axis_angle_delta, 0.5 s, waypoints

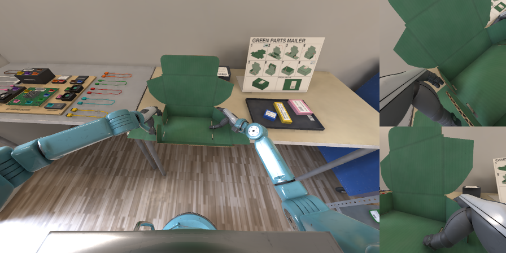R 591 -116 821, 21 74 -64, 96 -2 29, 69, tips 26 6 125, 20 91 125, 4 89 125. L 551 158 844, 19 -15 -97, -97 14 -21, 88, tips 15 5 125, 21 -98 126, 5 -99 125. Base. Head 0 52. Camera 158 0 1316, 62 0 -79, 0 -100 0

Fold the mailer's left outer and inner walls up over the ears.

right position: -0.3 0.1 -0.3; rotation: -0.26 -0.96 0.04 5.8; gripper: 6.6; thumb: -1.0 0.0 0.0; index: 0.1 -0.4 0.1; middle: 0.0 0.0 0.0
left position: -6.9 8.5 -2.0; rotation: 0.08 -0.97 0.23 18.8; gripper: 9.6; thumb: 0.0 0.8 -0.1; index: 0.0 -0.7 -0.1; middle: 0.0 -0.8 0.0
base: 0.0 0.0 0.0
